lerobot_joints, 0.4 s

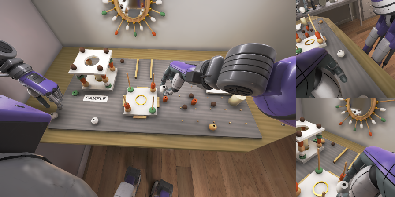R joints 96 39 -80 132 -128 62 -107, 382 51 172, -19 35 -92, 87 49 1, 11, tips 16 29 124, 16 65 125, 6 44 63, -10 42 56. L joints 44 101 -61 91 142 -74 -104, 218 457 69, -32 -7 -94, -19 98 -1, 24, tips 15 -20 124, 15 -74 125, 6 -43 74, -10 -40 66. Torso joints 445. Base. Head 20 59. Camera 144 24 493, 48 18 -86, 34 -94 0
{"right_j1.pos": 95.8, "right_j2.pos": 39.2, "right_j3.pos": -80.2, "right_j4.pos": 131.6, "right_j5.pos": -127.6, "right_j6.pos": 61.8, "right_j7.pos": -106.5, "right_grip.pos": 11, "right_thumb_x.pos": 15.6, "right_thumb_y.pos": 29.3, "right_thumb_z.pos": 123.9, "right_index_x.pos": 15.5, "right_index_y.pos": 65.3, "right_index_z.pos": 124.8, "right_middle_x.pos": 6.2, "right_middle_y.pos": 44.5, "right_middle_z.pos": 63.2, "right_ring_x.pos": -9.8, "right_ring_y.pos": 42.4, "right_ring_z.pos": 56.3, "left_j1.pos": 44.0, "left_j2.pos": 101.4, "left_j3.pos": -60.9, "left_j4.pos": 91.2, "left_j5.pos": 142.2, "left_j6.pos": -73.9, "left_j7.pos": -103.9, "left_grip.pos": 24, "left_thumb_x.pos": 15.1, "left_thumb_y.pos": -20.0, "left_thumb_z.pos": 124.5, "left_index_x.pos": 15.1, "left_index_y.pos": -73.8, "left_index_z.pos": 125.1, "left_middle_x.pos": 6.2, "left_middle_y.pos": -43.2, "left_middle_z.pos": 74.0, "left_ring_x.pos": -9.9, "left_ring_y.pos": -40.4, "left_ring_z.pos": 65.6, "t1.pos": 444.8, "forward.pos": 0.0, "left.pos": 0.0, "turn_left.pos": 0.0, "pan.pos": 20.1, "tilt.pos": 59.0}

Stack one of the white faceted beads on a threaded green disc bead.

{"right_j1.pos": 96.0, "right_j2.pos": 37.6, "right_j3.pos": -80.1, "right_j4.pos": 133.7, "right_j5.pos": -127.9, "right_j6.pos": 64.2, "right_j7.pos": -104.0, "right_grip.pos": 0, "right_thumb_x.pos": 16.5, "right_thumb_y.pos": 42.3, "right_thumb_z.pos": 120.2, "right_index_x.pos": 17.4, "right_index_y.pos": 53.3, "right_index_z.pos": 121.2, "right_middle_x.pos": 6.3, "right_middle_y.pos": 44.5, "right_middle_z.pos": 63.1, "right_ring_x.pos": -9.8, "right_ring_y.pos": 42.4, "right_ring_z.pos": 56.2, "left_j1.pos": 43.6, "left_j2.pos": 101.1, "left_j3.pos": -62.0, "left_j4.pos": 88.7, "left_j5.pos": 142.0, "left_j6.pos": -74.8, "left_j7.pos": -106.8, "left_grip.pos": 25, "left_thumb_x.pos": 15.2, "left_thumb_y.pos": -20.1, "left_thumb_z.pos": 124.5, "left_index_x.pos": 15.0, "left_index_y.pos": -73.6, "left_index_z.pos": 125.1, "left_middle_x.pos": 6.3, "left_middle_y.pos": -43.5, "left_middle_z.pos": 73.6, "left_ring_x.pos": -9.9, "left_ring_y.pos": -40.4, "left_ring_z.pos": 65.6, "t1.pos": 444.8, "forward.pos": -0.1, "left.pos": -0.1, "turn_left.pos": 0.0, "pan.pos": 20.1, "tilt.pos": 58.9}
